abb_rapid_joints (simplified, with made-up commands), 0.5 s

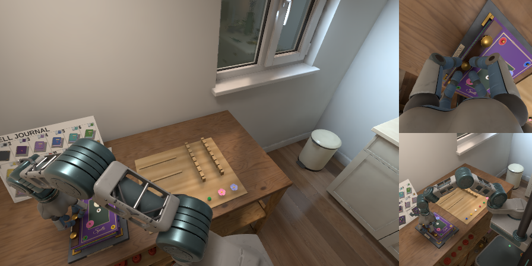R joints -42 -12 46 80 0 54 151, 452 494 86, 0 0 -100, -11 -99 0, 29, tips 0 -24 157, 25 0 157, 0 24 157, -24 0 157. Torso joints 577. Base. Camera 18 136 794, 69 -24 -69, -33 -94 0
MoveAbsJ [-42.2,-12.5,45.7,80.0,-0.4,54.1,151.3], v10, fine, tool0;
g_MoveTo 28.9;
Set_thumb [0.0,-24.1,157.3];
Set_index [24.6,0.0,157.4];
Set_middle [0.0,23.7,157.5];
Set_ring [-23.5,0.0,157.2];
Set_torso [577.0];
Set_base [0.0,0.0,0.0];

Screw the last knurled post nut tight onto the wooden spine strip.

MoveAbsJ [-39.8,-15.5,47.0,79.0,-0.5,53.8,131.0], v30, fine, tool0;
g_MoveTo 19.9;
Set_thumb [0.0,-19.5,155.4];
Set_index [16.5,0.0,154.8];
Set_middle [0.0,16.1,154.5];
Set_ring [-16.7,0.0,154.4];
